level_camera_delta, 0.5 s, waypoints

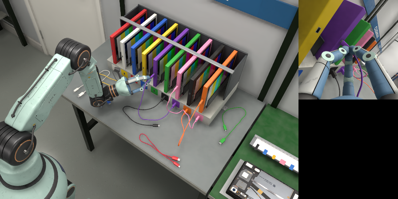R -19 1052 944, 94 -24 24, 20 -18 -96, 0, tips 0 -6 149, 6 4 149, -6 4 149. Base. Camera 1205, -1 79 62, 100 1 0

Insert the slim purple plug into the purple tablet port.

R504499506507500516501t500511495i488492493m512492493
